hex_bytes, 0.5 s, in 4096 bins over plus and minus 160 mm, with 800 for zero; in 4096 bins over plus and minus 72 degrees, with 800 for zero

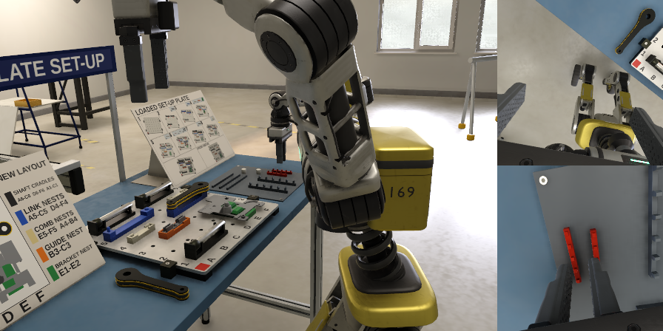R 97 482 1521, 0 100 -1, -40 -1 -92, 19. L -143 90 649, 0 100 0, 6 0 100, 110. Base. Camera 1403, -1 31 95, 100 4 0

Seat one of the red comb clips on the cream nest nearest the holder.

7FB79389080E80681ED36800800800800800800000800800800
